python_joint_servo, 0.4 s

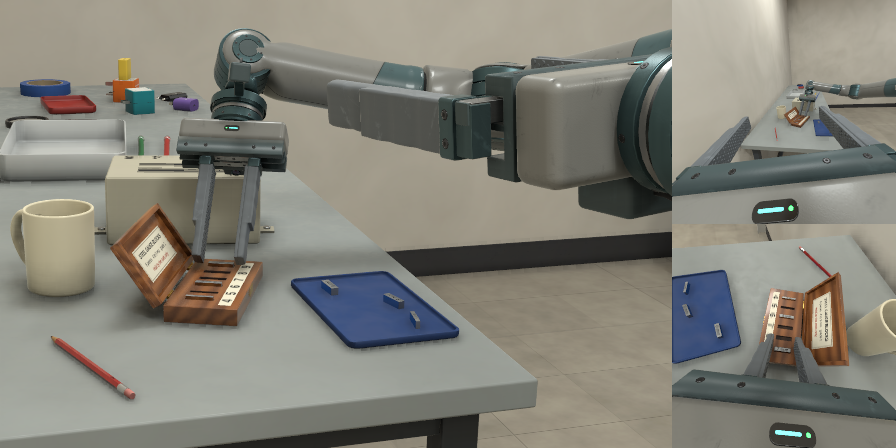R joints 33 68 -17 72 105 -91 106, 578 -575 40, 25 59 -77, 92 -39 0, 38. L joints 44 16 2 116 -87 85 -16, 580 81 332, 20 -98 -7, -98 -20 5, 128. Torso joints 603. Camera 835 662 429, -30 -92 -27, -95 30 3
right.servo_j([0.575, 1.182, -0.288, 1.249, 1.834, -1.583, 1.843])
right.gripper.move(0.038)
left.servo_j([0.775, 0.271, 0.037, 2.027, -1.520, 1.486, -0.271])
left.gripper.move(0.128)
torso.move(0.603)

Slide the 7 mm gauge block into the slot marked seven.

right.servo_j([0.573, 1.183, -0.289, 1.238, 1.832, -1.585, 1.831])
